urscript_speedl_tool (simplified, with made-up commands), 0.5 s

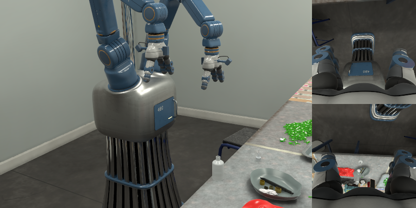R -7 291 1332, 0 100 0, 55 0 84, 115, tips 0 -72 116, 15 70 117, -15 70 117. L 222 377 1517, 0 100 0, -55 0 -84, 115, tips 0 72 116, 15 -71 117, -15 -71 117. Camera 1403, -1 30 96, 100 4 0

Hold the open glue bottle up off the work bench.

right: speedl(in_tool([-0.001, 0.000, 0.039, 0.00, 0.00, 0.00]), a=5)
right: rq_move(0)
right: set_thumb([0.000, 0.000, 0.000])
right: set_index([0.000, 0.000, 0.000])
right: set_middle([0.000, 0.000, 0.000])
left: speedl(in_tool([-0.001, -0.001, 0.039, 0.00, 0.00, 0.00]), a=5)
left: rq_move(0)
left: set_thumb([0.000, 0.000, 0.000])
left: set_index([0.000, 0.000, 0.000])
left: set_middle([0.000, 0.000, 0.000])
